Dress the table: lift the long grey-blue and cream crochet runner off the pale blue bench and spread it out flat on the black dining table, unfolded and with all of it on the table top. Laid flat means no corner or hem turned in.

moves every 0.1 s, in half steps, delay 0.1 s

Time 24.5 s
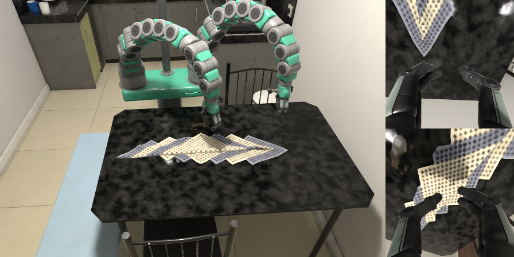C541 R517729522502600498565498424029t500477646i512523646m488523646e481630569 L609722541500600500495500600029t500524645i512477647m488477647e580618586

R396512514504526503500 L455526495
R396514514501528502500 L455524495
R394516515499528503500 L455524495
R392516516502528504500e462490514 L458524496
R394518515502528504500 L458524496
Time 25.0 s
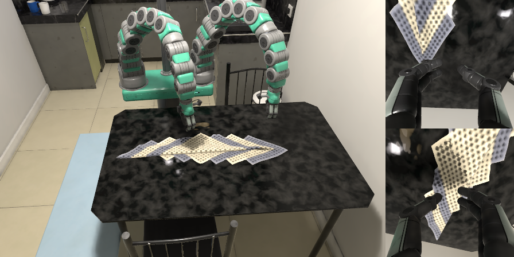C541 R488733525501600500544499410029t500477646i512523646m488523646e469624573 L597729539500600500495500600029t500524645i512477647m488477647e574619583

R394516511501528502500 L455522495
R394516515501526502500 L455524493500502500500
R395516512499526503500 L455524495
R396518514501528502500 L458524496
R409514513501524502500 L463520496
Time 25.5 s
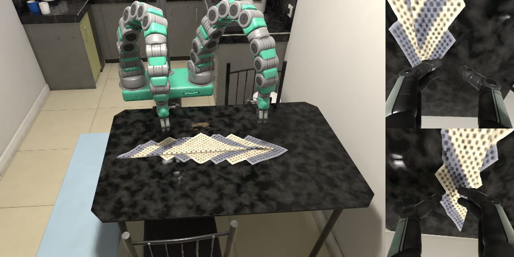C541 R459737528501600500520499402029t500477646i512523646m488523646e454621572 L585736538500600500495500600029t500524645i512477647m488477647e567621578

R420512509501520502500 L466516494
R444508507501514502500 L476512496
R465506506501510502500 L484508499
R483504501
L498502501
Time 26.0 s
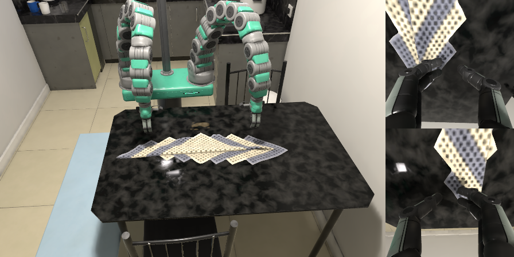C541 R442740530501600500505500400029t500477646i512523646m488523646e445621570 L578739537500600500495500600029t500524645i512477647m488477647e564622576

hold
hold
R500510500498502501500 L498510501
R500524500498504501500 L498524501
R501544497498506501500 L498544501498502501500
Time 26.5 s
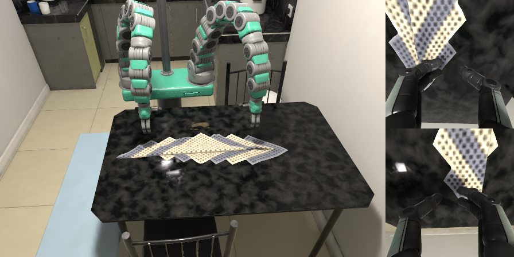C541 R442742530500600500504500400029t500477646i512523646m488523646e446623569 L578741537500600500495500600029t500524645i512477647m488477647e564624575

R503558496496508500500 L498560501498504501500
R503564496496508500500 L496568502496504500500
R503564496496508500500 L496566502496504500500
R502554499 L496552502
R502538499498504501500 L497540504
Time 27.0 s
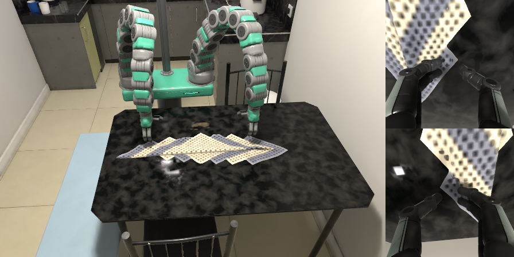C541 R442757529500600497497497400029t500477646i512523646m488523646e447633560 L577757537500600498498502600029t500524645i512477647m488477647e568634570

R500528500498502501500 L498530501
R500522500 L500522500
R500514500 L498516501
R501508502 L498510501
hold
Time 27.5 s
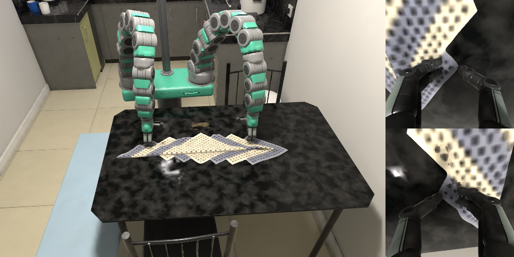C541 R443763529499600496496496400029t500477645i512523646m488523646e447636558 L577763537500600497498503600029t500524645i512478646m488478646e568638568

L501506502500502500500
R500506500t500499500
hold
Rt500502500i500498500m500498500 Lt500498500i500502500m500502500
R499506503t500504500i500496500m500496500 Lt500495500i500504500m500504500
hold
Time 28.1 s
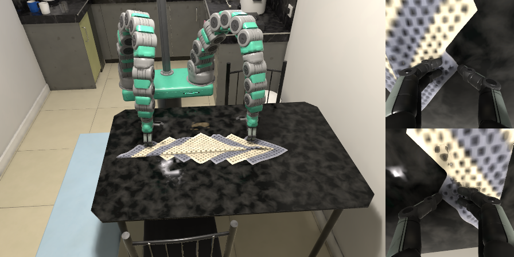C541 R443763529499600496496496400027t500478645i512522646m488522646e447636558 L577763537500600496499504600027t500522645i512478646m488478646e568638568

Rt500503501i500496501m500496501 Lt500496500i500504500m500504500
Rt500503501i500496501m500496501 Lt500496500i500504500m500504500
Rt500503501i500496500m500496500 L498504501t500496500i500503501
Rt500504501i500495500m500494500 Lt500496500i500503501m500503501
Rt500504500i500495500m500495500 Lt500496500i500503501m500503501
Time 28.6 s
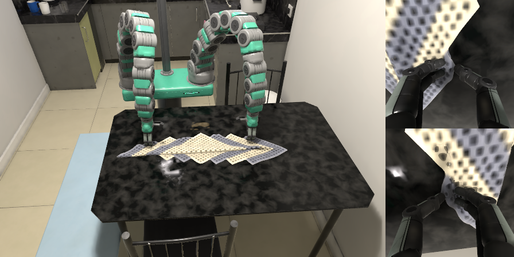C541 R443763529499600496496496400015t500484645i512516647m488516647e447636558 L577763537500600497499503600014t500515645i512484646m488484646e568638568

Rt500504500i500495500m500495500 Lt500496501i500504501m500503501
Rt500504500i500495500m500495500 Lt500496500i500504500m500504500
Rt500504500i500495500m500495500 Lt500495500i500504500m500504500
Rt500504500i500495500m500495500 Lt500495500i500504500m500504500
Rt500504500i500495500m500495500 Lt500495500i500504501m500504501
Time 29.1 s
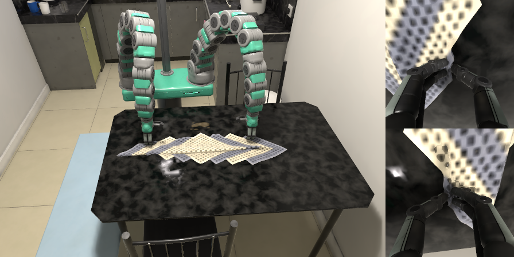C541 R443763529499600496496496400003t500489645i512510647m488510647e447636558 L577763537500600497499503600004t500510646i512489646m488489646e568638568

Rt500501500i500494500m500494500 Lt500494499i500505500m500504500
Rt500500499i500494500m500493500 Lt500498499i500501500m500506500
Rt500500499i500496499m500498499 Lt500494498i500504499m500504499
Rt500508497i500494497m500494497 Lt500488495i500508497m500508497
Rt500514494i500491495m500491495 Lt500483492i500512495m500511495
Rt500518492i500488494m500487494 Lt500482491i500514494m500512494
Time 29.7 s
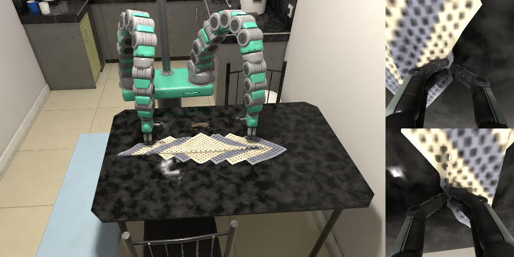C541 R443763529499600496496496400001t500489645i512506647m488507647e447636558 L577763537500600497499503600001t500508647i512490647m488491647e568638568

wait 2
R502498499 L502498499
R503488496 L503488496
R504476494 L505476493
R505468491 L506468490
R505470491 L505470491
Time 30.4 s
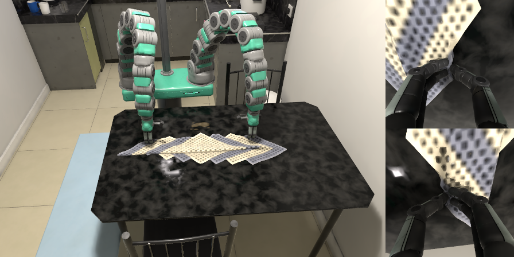C541 R443758528499600496496496400000t500490645i512506647m488507647e448633560 L578758536500600497499503600001t500508646i512490647m488491646e568635569

R504476494 L504478494
L503488496
L501494497
R501498497
hold
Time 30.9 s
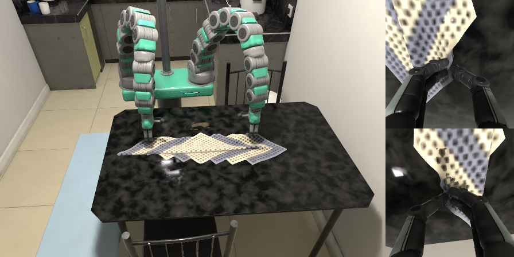C541 R444755527499600496496496400000t500490645i512506647m488507647e448631562 L579755535500600497499503600001t500508646i512490647m488491646e568633570

hold
R500500500
R501500497
R506494490 L506494490
R512488479 L514488478499498498500
R523478460502498499500e519500493 L525478459
R531468445502496499500 L535470443496498497500
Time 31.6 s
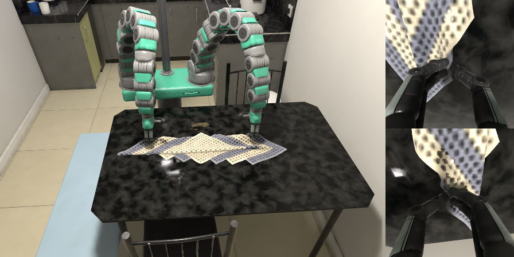C541 R446753523499600496496496400000t500490645i512506647m488507647e451631561 L581753532500600497498503600001t500508646i512490647m488491646e568632568

R542460429 L544462430496498497500
R546456420502496499500 L550456419496498495500
R549454412 L553452412494498496500
R550452410501496497500 L553452412494498496500
R551452411500496496500 L554454414496498495500
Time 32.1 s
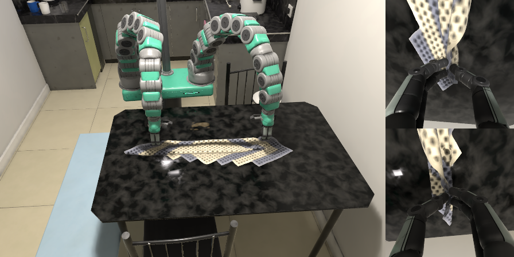C541 R458742503498600498500498400000t500490645i512506647m488507647e454632553 L594742511502600494497506600000t500508646i512490647m488491646e572633560

R550452414500496496500e477506433 L553454412495498494500
R548454415501496497500e476504427 L552452415493498495500
R545454414501496497500e482508425 L552454418493498495500
R539452415497496495500 L547450418490498494500
R533446416493498495500 L539448415488500493500e502524457
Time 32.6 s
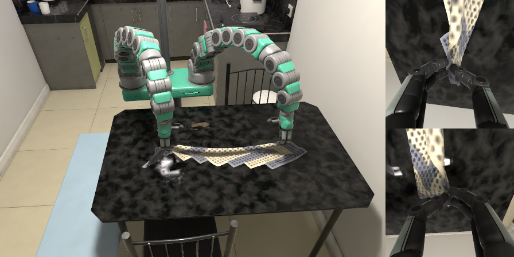C541 R472729481499600500504500400000t500490645i512506647m488507647e450635535 L608729489505599490495511599000t500508646i512490647m488491646e573640546

R523436418486498493500 L529438417481500489500
R516432422479500492500 L518434422479500488500
R508424423473500491500 L509420422471500485500
R503422428472500489500 L508422428468498484500
R498430436472500489500 L503426437471498485500
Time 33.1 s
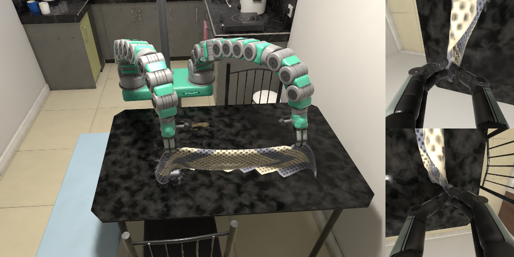C541 R477710460506599484505483401000t500490645i512506647m488507647e446635529 L614710468515595471497529596000t500508646i512490647m488491646e570639541

R499438443475500490500 L502436444474500488500
R499452456481500493500 L502452457480500492500
R499470470488500497500 L500470473488500493500
R500488487 L500486487
R500496496497500499500
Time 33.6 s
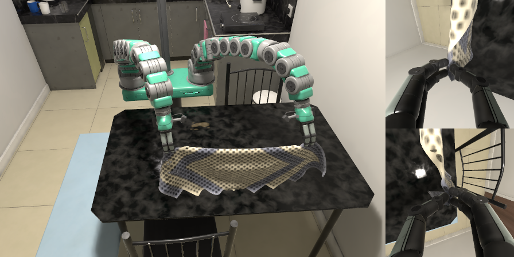C541 R477697448511594468503468405000t500490645i512506647m488507647e444633528 L615697456523587457500545590000t500508646i512490647m488491646e567637541

L502498499497500499500
R498500501499500498500 L500500500
hold
hold
hold
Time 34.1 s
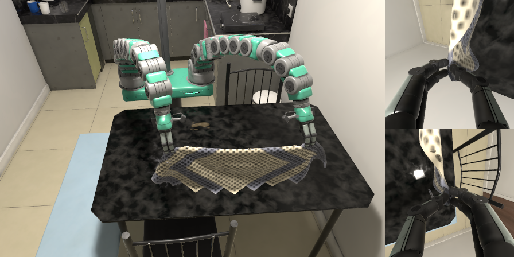C541 R477697448512594468503467406000t500490645i512506647m488507647e443632529 L615697455524586456500546589000t500508646i512490647m488491646e567636542

hold
hold
hold
hold
hold
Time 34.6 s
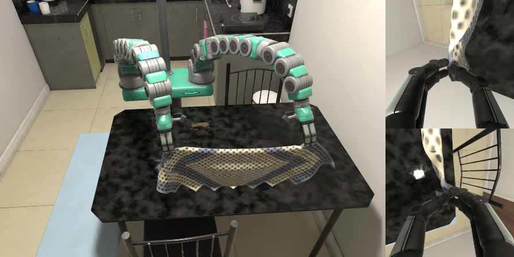C541 R477697448512594468503467406000t500490645i512506647m488507647e443632529 L615697455524586456500546589000t500508646i512490647m488491646e567636542

hold
hold
hold
hold
hold
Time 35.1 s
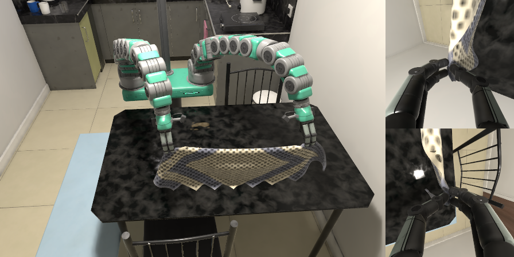C541 R477697448512594468503467406000t500490645i512506647m488507647e443632529 L615697456524586456500546589000t500508646i512490647m488491646e567636542

hold
hold
hold
hold
hold
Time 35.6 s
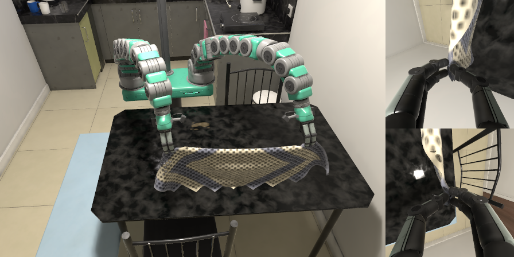C541 R477697448512594468503467406000t500490645i512506647m488507647e443632529 L615697456524586456500546589000t500508646i512490647m488491646e567636542

hold
hold
hold
hold
hold
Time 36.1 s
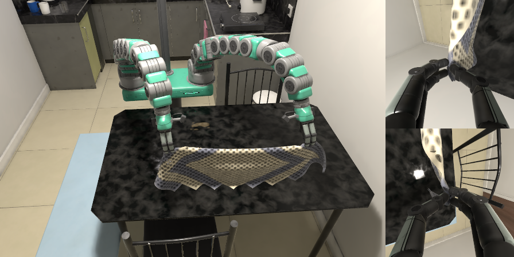C541 R477697448512594468503467406000t500490645i512506647m488507647e443632529 L615697456524586456500546589000t500508646i512490647m488491646e567636542

hold
hold
hold
hold
hold
